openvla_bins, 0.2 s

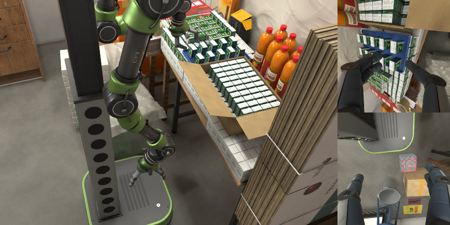R -94 298 1474, -5 69 73, 94 -20 26, 126, tips 0 -75 146, 12 74 147, -12 74 147. L 104 -336 1608, 48 43 77, -79 59 17, 48, tips 0 33 145, 12 -32 147, -12 -32 147. Base. Camera 1976, 5 -69 -72

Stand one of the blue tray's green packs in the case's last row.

130 128 129 128 127 129 255 128 128 128 128 128 128 128 128 128 130 128 129 128 127 129 97 128 128 128 128 128 128 128 128 128 160 128 128
